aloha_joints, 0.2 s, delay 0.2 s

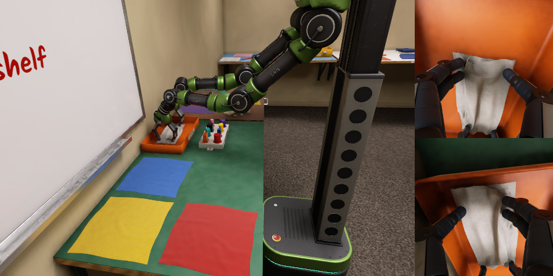R joints -11 43 48 -9 -51 -166, 767 -103 30, -1 0 -100, -100 0 1, 56, tips 0 -37 146, 12 36 147, -12 36 147. L joints -13 39 54 -13 -56 -159, 745 87 29, -1 0 -100, 100 7 -1, 61, tips 0 39 146, 12 -38 147, -12 -38 147. Torso joints 599. Base. Camera 251 1170 614, 22 -86 -46, -97 -22 -6
[-0.229, 0.684, 0.941, -0.226, -0.970, -2.784, 0.48, 0.000, 0.039, 0.146, 0.012, -0.038, 0.147, -0.012, -0.038, 0.147, -0.189, 0.749, 0.829, -0.151, -0.899, -2.904, 0.45, 0.000, -0.037, 0.146, 0.012, 0.036, 0.147, -0.012, 0.036, 0.147, 0.599, 0.000, 0.000, 0.000]

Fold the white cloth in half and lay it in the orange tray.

[-0.229, 0.685, 0.930, -0.227, -0.960, -2.781, 0.49, 0.000, 0.040, 0.146, 0.012, -0.039, 0.147, -0.012, -0.039, 0.147, -0.189, 0.750, 0.816, -0.151, -0.889, -2.902, 0.45, 0.000, -0.038, 0.146, 0.012, 0.036, 0.147, -0.012, 0.037, 0.147, 0.599, 0.000, 0.000, 0.000]
